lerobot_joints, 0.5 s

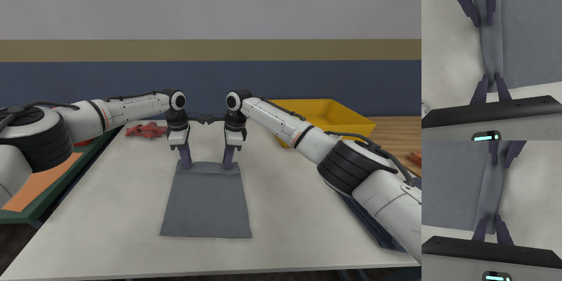R joints 81 6 -70 46 74 -94 -51, 604 -62 21, 0 9 -100, 100 -2 0, 23. L joints 95 10 -105 48 108 -80 -55, 607 89 21, 0 -9 -100, -100 1 0, 23. Torso joints 285. Base. Head 0 35. Camera 157 0 450, 82 0 -58, 0 -100 0
{"right_j1.pos": 81.1, "right_j2.pos": 5.7, "right_j3.pos": -70.2, "right_j4.pos": 46.5, "right_j5.pos": 74.4, "right_j6.pos": -94.0, "right_j7.pos": -50.8, "right_grip.pos": 18, "left_j1.pos": 95.2, "left_j2.pos": 10.0, "left_j3.pos": -105.3, "left_j4.pos": 48.5, "left_j5.pos": 107.6, "left_j6.pos": -79.7, "left_j7.pos": -54.5, "left_grip.pos": 18, "t1.pos": 284.6, "forward.pos": 0.0, "left.pos": 0.0, "turn_left.pos": 0.0, "pan.pos": -0.1, "tilt.pos": 35.5}

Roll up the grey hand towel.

{"right_j1.pos": 80.4, "right_j2.pos": 6.9, "right_j3.pos": -70.2, "right_j4.pos": 49.3, "right_j5.pos": 74.3, "right_j6.pos": -94.1, "right_j7.pos": -49.4, "right_grip.pos": 6, "left_j1.pos": 95.3, "left_j2.pos": 11.4, "left_j3.pos": -105.4, "left_j4.pos": 51.4, "left_j5.pos": 107.2, "left_j6.pos": -78.9, "left_j7.pos": -53.1, "left_grip.pos": 6, "t1.pos": 284.2, "forward.pos": 0.1, "left.pos": 0.0, "turn_left.pos": 0.0, "pan.pos": -0.1, "tilt.pos": 35.4}
